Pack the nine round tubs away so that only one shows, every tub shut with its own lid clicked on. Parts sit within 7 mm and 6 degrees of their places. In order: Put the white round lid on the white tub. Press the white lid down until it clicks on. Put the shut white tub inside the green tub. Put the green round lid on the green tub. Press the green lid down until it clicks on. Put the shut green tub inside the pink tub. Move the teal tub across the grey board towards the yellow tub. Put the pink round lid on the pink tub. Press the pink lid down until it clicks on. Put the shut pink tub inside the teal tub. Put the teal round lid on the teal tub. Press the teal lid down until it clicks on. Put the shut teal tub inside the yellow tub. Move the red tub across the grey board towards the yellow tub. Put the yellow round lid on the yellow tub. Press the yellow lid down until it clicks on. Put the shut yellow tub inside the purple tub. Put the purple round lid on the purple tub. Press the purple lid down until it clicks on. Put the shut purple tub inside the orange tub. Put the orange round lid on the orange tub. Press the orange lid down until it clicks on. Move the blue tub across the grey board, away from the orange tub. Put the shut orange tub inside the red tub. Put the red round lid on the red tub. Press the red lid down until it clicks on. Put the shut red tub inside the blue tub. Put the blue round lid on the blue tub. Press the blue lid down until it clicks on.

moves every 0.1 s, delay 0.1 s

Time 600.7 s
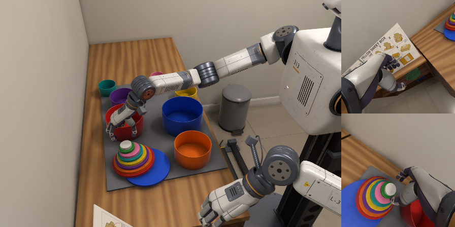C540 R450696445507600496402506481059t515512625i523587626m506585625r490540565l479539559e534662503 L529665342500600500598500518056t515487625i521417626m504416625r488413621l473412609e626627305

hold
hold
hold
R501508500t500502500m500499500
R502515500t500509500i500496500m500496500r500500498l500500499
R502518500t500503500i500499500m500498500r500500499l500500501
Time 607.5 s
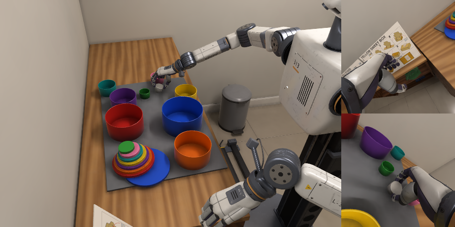C540 R480721572473596505404473511040t515520624i523574625m507575625r490543555l478542550e592651578 L530666341500600500598500519062t515492624i521415626m504415625r488413621l473412609e626627305

R494501501499500491500
R494501502499500488500
R495502501498500487500
R496501501498500487500t503523494
R497502500498500488500t502518496i499491498m500492497
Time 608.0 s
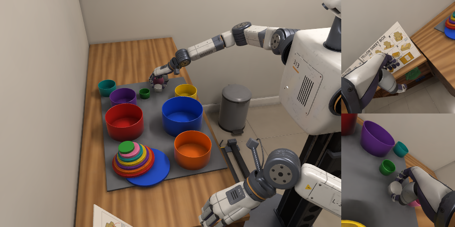C540 R478722572489599503401489512040t515520624i523574625m507575625r490543555l478542550e584649577 L530666341500600500598500519062t515492624i521415626m504415625r488413621l473412609e626627305

R498503500499500492500t501506499i500497499m500497499
R499504500t500499500i500501500m500501500
Rt500497500i500503500m500503500
Rt500495500i500505500m500505500
R501500500499500500500t500489500i500511500m500511500r500498504l500498504
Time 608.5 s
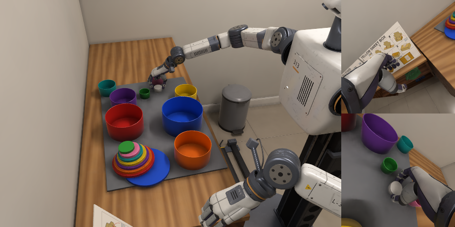C540 R478723572498600502401498512045t515517624i523577625m507577625r490543555l478542550e581651575 L530666341500600500598500519062t515492624i521415626m504415625r488413621l473412609e626627305

R500498500t500491500i500507500m500507500r500499503l500499503
R499493500499499500500t500495500m500503500r500498507l501498506
R499489500t500509500i500493500m500493500r500499508l501499507
R500489500t500514500i500488500m500488500
Ri500488500m500488500
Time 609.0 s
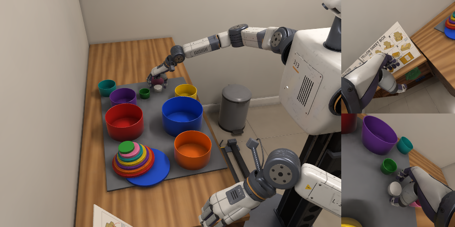C540 R478720572498600500401498511053t515513625i524581625m507582625r490540564l479539558e582649576 L530666341500600500598500519062t515492624i521415626m504415625r488413621l473412609e626627305

R500498500t500510500i500489500m500489500
R500499500t500504499i500498500m499498500r500500499l500500499
Rt500502500i500496500m500496500r500499500l500499500
R500500500t500504499i500497499m500497499l500500499
Rt501512497i499492498m500492498r500500498l500500498
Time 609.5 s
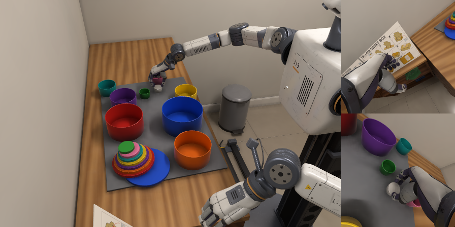C540 R478719572498600500401498511030t515524624i524570625m506570625r490540566l478539560e582648576 L530666341500600500598500519062t515492624i521415626m504415625r488413621l473412609e626627305

R500502500t500503500i500498500m500499500r500501500l501500500
R500503500t501508498i500496499m500497499r500501498l501500499
R500505500t499494502i501503501m500503501r500500501l500500501
R500510500m500502501l500500501
R500515500
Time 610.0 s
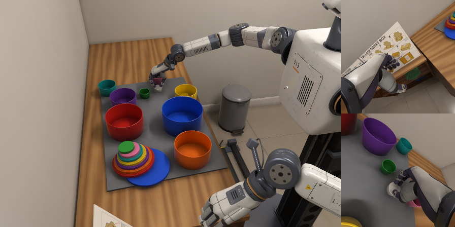C540 R478720572498600500401498511019t515531623i524565624m506566624r490540565l479539559e582649576 L530666341500600500598500519062t515492624i521415626m504415625r488413621l473412609e626627305

R501520500t500494501i500503501
R501526500t500493501
R501529500500500498500i500504501
R502532500t500492502m500502501
R502533501
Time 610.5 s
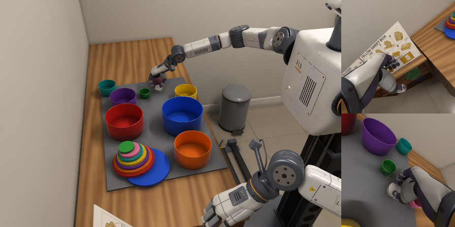C540 R477721572496600500401496511022t515529623i523566625m506567625r490540566l479539560e581651575 L531665340499600500598501519062t515492624i521415626m504415625r488413621l473412609e626627305

R502531501t501496502i500501501m500500501
R502524501t501502501i500498500m500498500r500500498l500500498
R502515501t501506499i500496499m500496498r500500497l501500497
R502507500
R502499500t501504499i500497499m500498499r500500498
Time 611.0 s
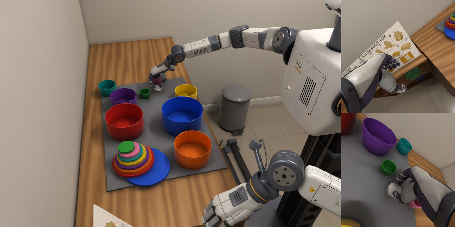C540 R477721572498600500401498511020t515530623i523566625m506564624r490540564l479539557e581650575 L530666341500600500598500519062t515492624i521415626m504415625r488413621l473412609e626627305

R502495500t501498501i500502500m500504501
R501494500t500485502i500512501m500513502r500500502l500500501
R500495500t500479502i500518501m500518502l500500502
Rt499482501i500515501m500515501
Rr500500502l500500502
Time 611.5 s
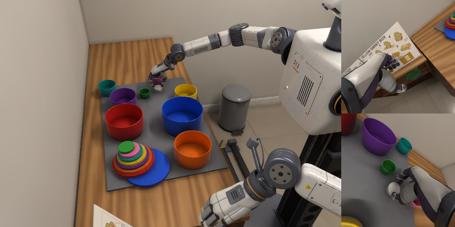C540 R478719572499600500401499511038t515521624i523575625m506575625r490540564l479539558e582649576 L530665341500600500598500519062t515492624i521415626m504415625r488413621l473412609e626627305

Rt500496500
R500500500
hold
hold
R500504500
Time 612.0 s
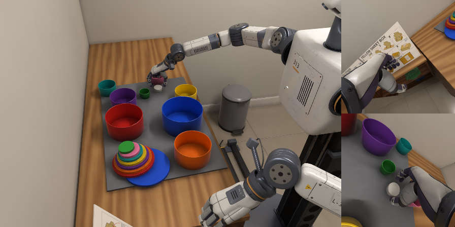C540 R478719572499600500401498511057t515511624i523583626m506583625r490540566l479539560e582649576 L530666341500600500598500519062t515492624i521415626m504415625r488413621l473412609e626627305

R500508501t500502500
R500511501t500507500i500498500m500497500r500500499l500500499
R500509501t500506500i500496500m500495500r499500500l500501500
R500507500t500505500i500496500m500495500l500500501
Rt500504500i500495500m500495500l500500501
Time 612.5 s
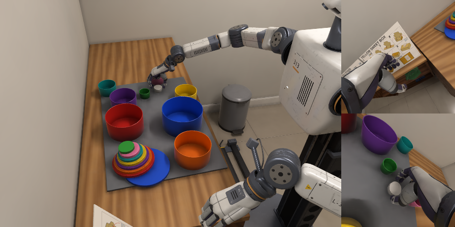C540 R478722572499600500401498511048t515516624i523580626m506580625r490540566l479539559e581651575 L530666341500600500598500519062t515492624i521415626m504415625r488413621l473412609e626627305

R500502499i500495500m500495500
R500501500t500503500i500494500m500495500
Rt500498500i500494500m500500499
Rt500504499i500497499m500498499l500500499
R500500500t501514498i499494499m500494499r500501498l501500497
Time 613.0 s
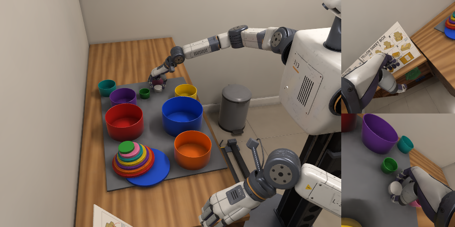C540 R478723572498600500401498511043t515517624i524574626m506576625r490540566l478539560e581651575 L530666341500600500598500519062t515492624i521415626m504415625r488413621l473412609e626627305

R500499500t502524495i499491498m500490498r501500497
R500494500t502524495i499490498m500490497
R500489500t502524495i499488498m500488497r500500497l501500497
R500483500r500500497
R500481500
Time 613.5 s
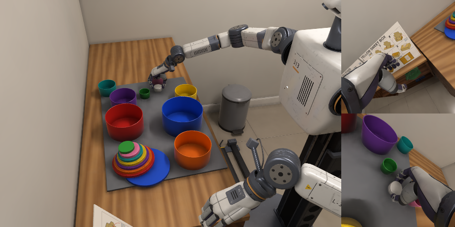C540 R478721572499600500401499511039t515520624i524574626m506575625r490540562l479539556e582649576 L530666341500600500598500519062t515492624i521415626m504415625r488413621l473412609e626627305

R500480500r500500497l500500498
R500483500
R500489500r500500497l500500498
hold
R500500500
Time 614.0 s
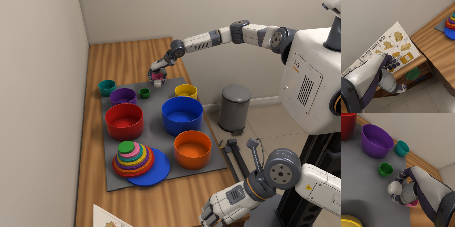C540 R478713572498600500401498511039t515520624i524574626m506575625r491540559l479539553e582645577 L530666341500600500598500519062t515492624i521415626m504415625r488413621l473412609e626627305

Rm499488496r499501499l500501499
hold
hold
R496498497r500501499l500501499
R490493494
R480490487
